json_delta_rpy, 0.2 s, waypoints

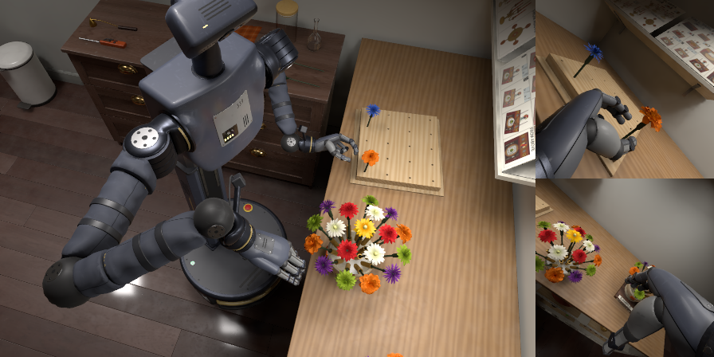R 442 -220 1238, 0 -1 -100, 87 49 0, 96, tips 15 -12 123, 21 106 124, 4 106 125, -13 107 122, -28 104 102. L 313 361 905, 99 -2 -12, -3 -100 -6, 27, tips 14 -26 124, 24 -68 125, 7 -68 125, -10 -41 66, -22 -39 59. Base. Camera 649 -461 2076, -36 40 -84, 76 66 -1

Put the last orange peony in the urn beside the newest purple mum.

{"right": {"position": {"x": 0.2, "y": 0.1, "z": 0.0}, "thumb": {"thumb_x": 0.0, "thumb_y": 0.1, "thumb_z": 0.0}}, "left": {"position": {"x": -2.7, "y": 10.8, "z": -3.8}, "rotation": {"roll": -0.3, "pitch": 1.5, "yaw": 3.7}, "grip": 0.29, "thumb": {"thumb_x": 0.1, "thumb_y": 0.1, "thumb_z": 0.0}, "ring": {"ring_x": 0.0, "ring_y": 0.0, "ring_z": 0.1}, "little": {"little_x": 0.4, "little_y": 0.0, "little_z": -0.7}}}
